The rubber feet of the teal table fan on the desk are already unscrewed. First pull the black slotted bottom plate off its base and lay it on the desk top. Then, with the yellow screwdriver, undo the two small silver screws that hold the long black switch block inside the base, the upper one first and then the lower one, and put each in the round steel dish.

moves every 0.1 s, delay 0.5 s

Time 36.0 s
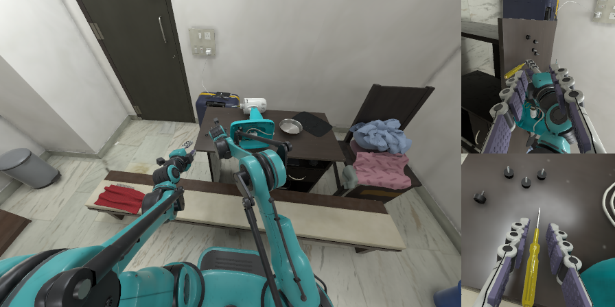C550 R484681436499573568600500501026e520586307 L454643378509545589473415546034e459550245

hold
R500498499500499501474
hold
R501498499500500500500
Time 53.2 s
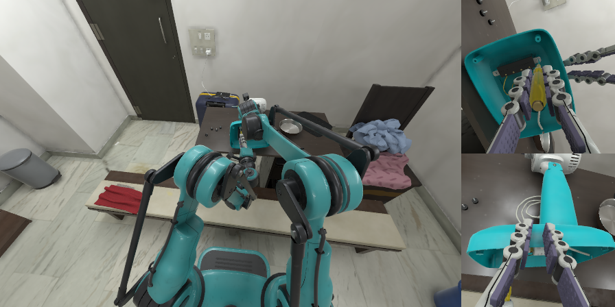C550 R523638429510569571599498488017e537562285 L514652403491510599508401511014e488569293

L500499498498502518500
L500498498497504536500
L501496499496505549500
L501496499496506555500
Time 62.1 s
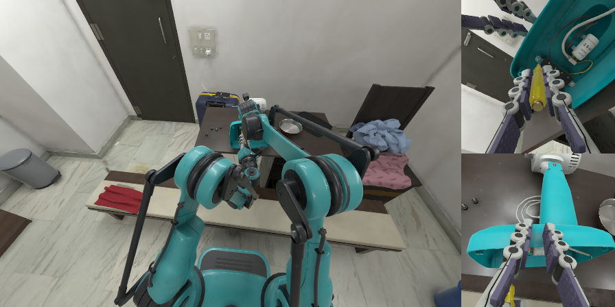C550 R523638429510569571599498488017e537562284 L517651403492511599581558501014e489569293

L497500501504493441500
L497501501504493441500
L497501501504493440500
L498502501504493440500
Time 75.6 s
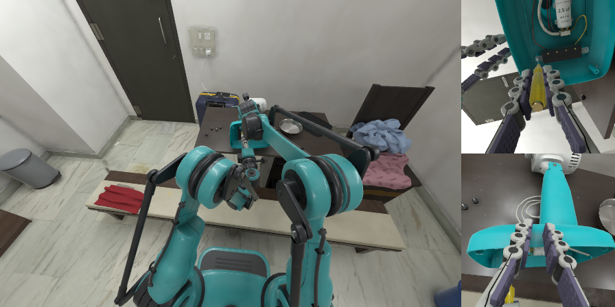C550 R523638429510569571599498488017e537562284 L517652402492511599513599490014e489569293

L496499501505492426500
L496500501505492426500
L497500501505492425500
L497501501505491425500
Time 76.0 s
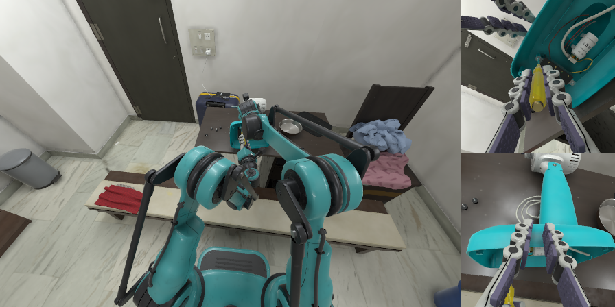C550 R523638429510569571599498488017e537562284 L517651402492510599581558501014e489569293

L498501501505491425500
L498502502505492426500
L498502501505492430500
L499501500504494449500
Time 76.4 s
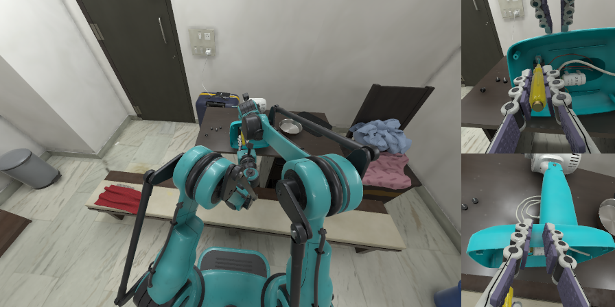C550 R523638429510569571599498488017e537562284 L516651402492510599597479510014e488568293

L500500498502497475500
L500499498499501510500
L500497498496504540500
L501496499495507560500
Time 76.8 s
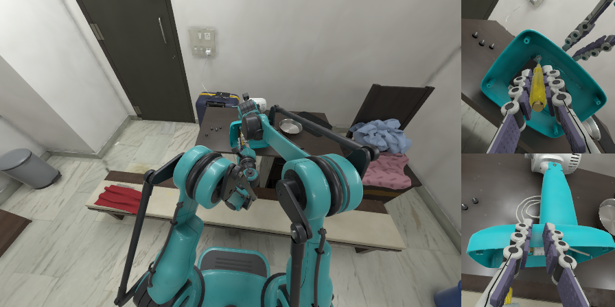C550 R523638429510569571599498488017e537562284 L515652402492510599549414513014e488569293

L501496499494508569500
L502496500494508571500
L502497500495508572500
L503497500495508573500
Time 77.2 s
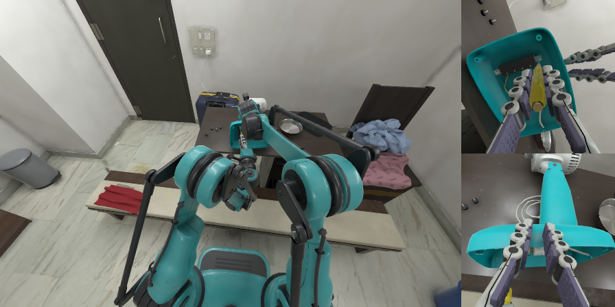C550 R523638428511570571599498488017e537562284 L515652401491510599520403512014e489569293

L503498500495508573500
L503498500494508573500
L502499499494508572500
L502499499494508572500
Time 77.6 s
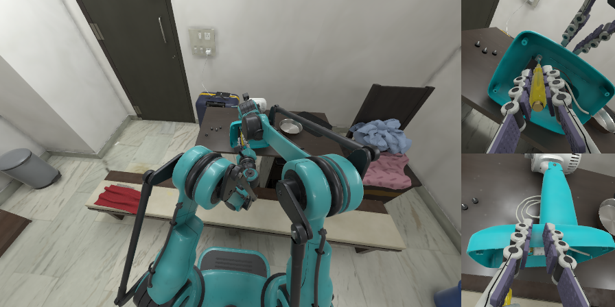C550 R523638428511570571599498488017e537562284 L515651401492511599582445513014e488568292

L502500499495508573500
L502501499495508573500
L501501499495508573500
L501501499494508572500
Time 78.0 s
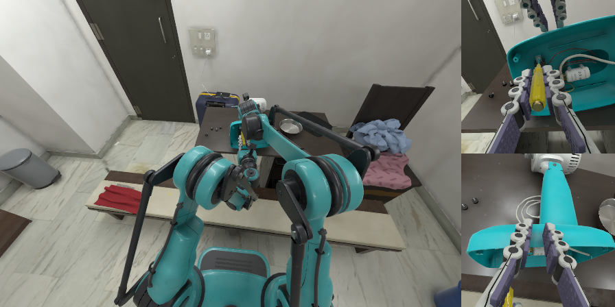C550 R523638428511570571599498488017e537562284 L516651401492511599597525506014e489568292

L500501500494507569500
L500501501496505550500
L500500502498502524500
L499498502501499488500
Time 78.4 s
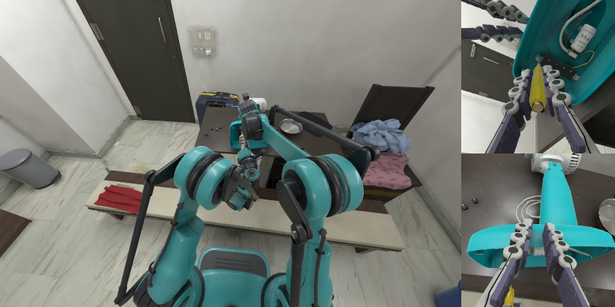C550 R523638428511570571599498488017e537562284 L517651401492511599556583496014e489569292

L499497502504496458500
L499496502505493438500
L499496502506492430500
L498496502506492427500
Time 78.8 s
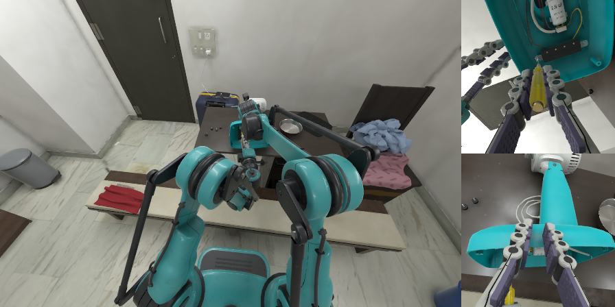C550 R523638428511570571599498488017e537562284 L517652401491511599483598488014e490569293

L497497502506492426500
L496497501506492426500
L496498501506491426500
L496498501505491426500
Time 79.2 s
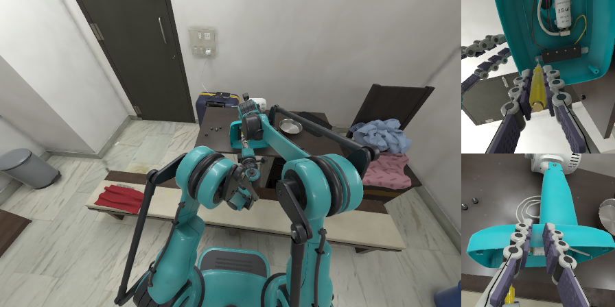C550 R523638429510569571599498488017e537562284 L517652402492511599523597491014e489569293

L496499501505491426500
L497500501505491426500
L497500501505491426500
L497501501506492425500
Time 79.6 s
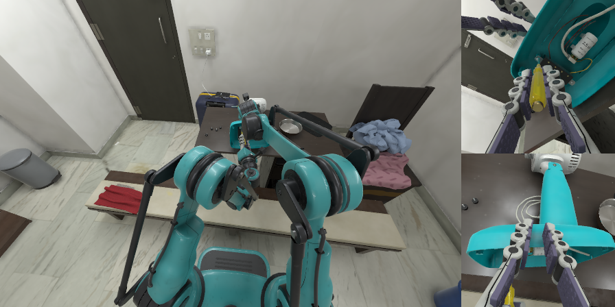C550 R523638429510569571599498488017e537562284 L517651402492510599581558500014e489568293

L497501501506492425500
L498502502506492426500
L499502502505492430500
L499501502503494449500
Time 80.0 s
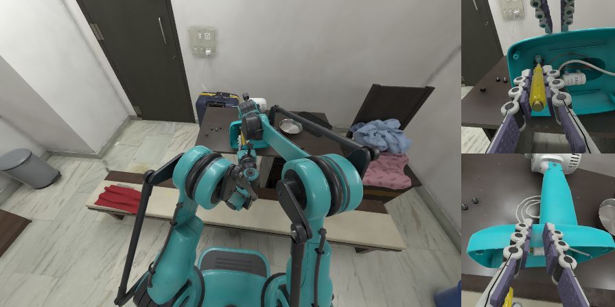C550 R523638429510569571599498488017e537562284 L515651402492510599595469511014e488568292

L499500502502497471500
hold
hold
hold
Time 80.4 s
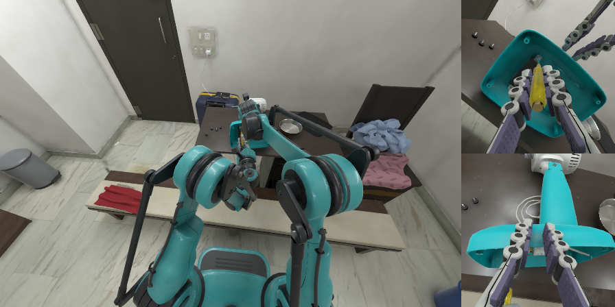C550 R523638429510569571599498488017e537562284 L515652402492510599549414513014e489569293

hold
L500499500
L500499499499500502500
L500498498498502521500
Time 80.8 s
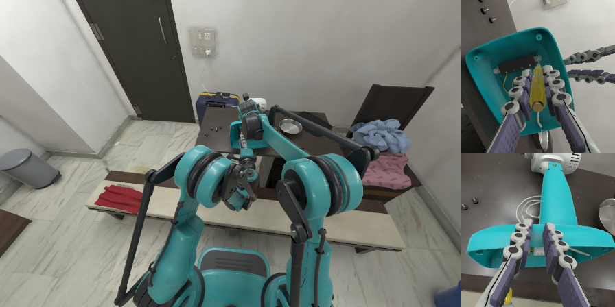C550 R523638429510569571599498488017e537562285 L515652402492510599508401511014e489569293

L500497498496505544500
L501496499495507561500
L501496499495508569500
L502497500495508571500
L502497500495508572500
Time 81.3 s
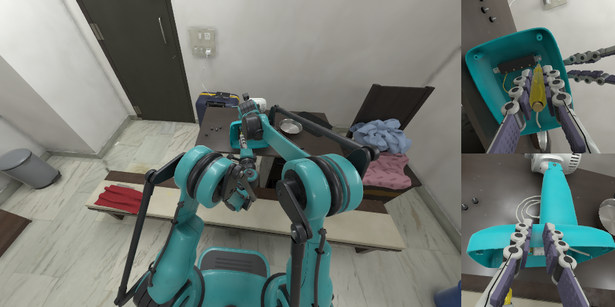C550 R523638429510570571599498488017e537562284 L515652401492510599507401511014e489569293

L503498500494507572500
L503498499494507573500
L503498499494508573500
L502499499494508573500
